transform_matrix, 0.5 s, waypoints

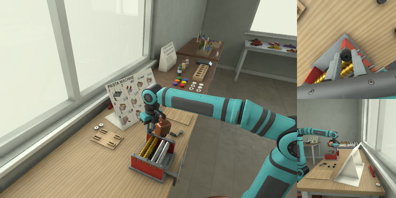R 615 -69 117, 1 0 -100, -50 -87 0, 23. Base. Camera 358 576 740, 34 -78 -53, -90 -43 6
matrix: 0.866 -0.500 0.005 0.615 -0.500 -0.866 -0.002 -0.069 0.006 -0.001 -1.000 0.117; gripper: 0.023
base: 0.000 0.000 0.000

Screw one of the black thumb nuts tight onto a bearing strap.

matrix: 0.814 -0.580 0.006 0.615 -0.580 -0.814 -0.002 -0.069 0.006 -0.001 -1.000 0.115; gripper: 0.000
